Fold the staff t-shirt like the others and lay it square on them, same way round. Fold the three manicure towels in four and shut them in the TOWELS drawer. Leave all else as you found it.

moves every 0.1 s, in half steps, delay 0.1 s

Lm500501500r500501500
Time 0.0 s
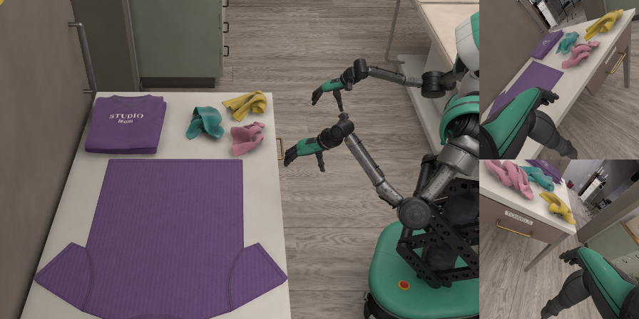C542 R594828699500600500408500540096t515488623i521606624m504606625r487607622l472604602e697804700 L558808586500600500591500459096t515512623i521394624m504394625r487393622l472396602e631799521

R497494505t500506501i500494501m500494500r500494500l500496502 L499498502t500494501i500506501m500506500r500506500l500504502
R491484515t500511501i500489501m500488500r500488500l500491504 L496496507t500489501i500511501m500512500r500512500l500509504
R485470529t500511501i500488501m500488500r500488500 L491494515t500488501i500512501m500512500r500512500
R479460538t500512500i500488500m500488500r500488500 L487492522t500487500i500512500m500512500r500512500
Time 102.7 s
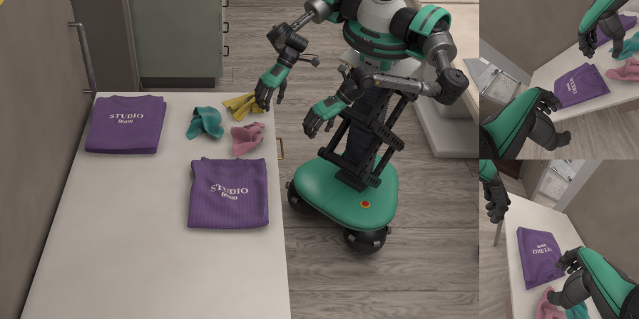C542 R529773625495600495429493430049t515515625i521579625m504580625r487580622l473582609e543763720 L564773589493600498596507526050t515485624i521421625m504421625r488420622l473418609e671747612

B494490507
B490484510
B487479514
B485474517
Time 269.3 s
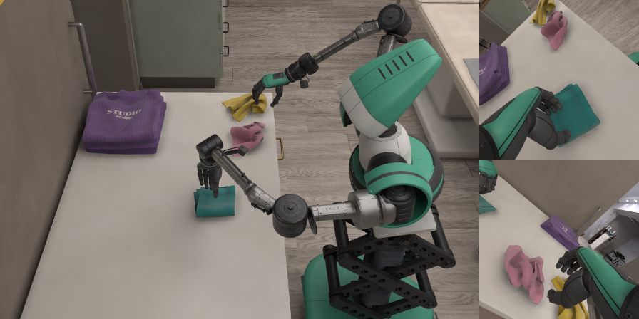C542 R526800665474597501403474500045t515517625i521577626m504577625r488577622l473580609e631713659 L482815562502595469507469405044t515482624i521424625m504424625r488423622l472422609e535773492

L502502477538498503500
L502502477536498503500
L503504479536500503500
L501504479538500503500
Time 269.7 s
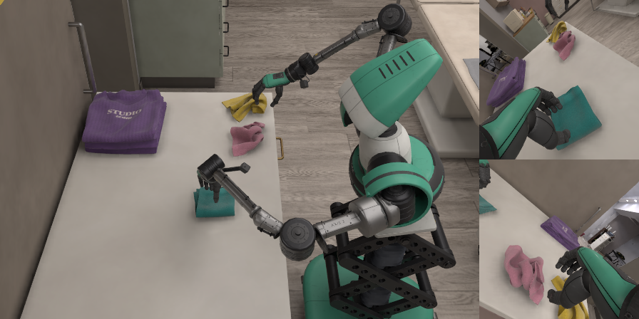C542 R526800665474597501403474500045t515517625i521577626m504577625r488577622l473580609e631713659 L482816559500600496508496400044t515482624i521424625m504424625r488423622l472422609e540780478

L500506484538500503500
L501510487536500503500
L502516491536500503500
L500526494538500503500
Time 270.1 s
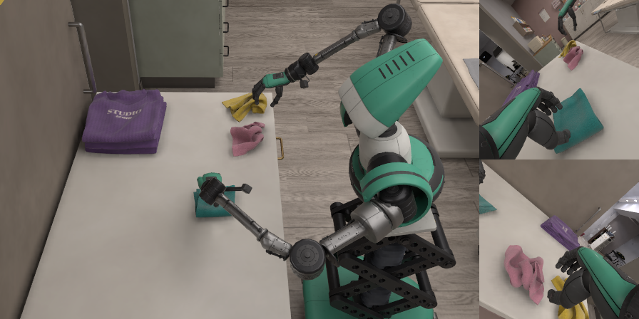C542 R526800665474597501403474500045t515517625i521577626m504577625r488577622l473580609e631713659 L482817556497597524508524403044t515482624i521424625m504424625r488423622l472422609e546789469

L499534496533500502500
L499526504523500500500
L500510516511500501500e501510506
L499502527
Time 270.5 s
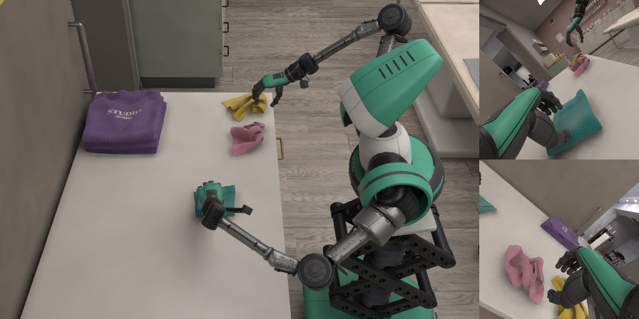C542 R526800665474597501403474500045t515517625i521577626m504577625r488577622l473580609e631713659 L482822557496589546507546411044t515482624i521424625m504424625r488423622l472422609e552799468

L497502536
L496502542
L496502542
L497502538
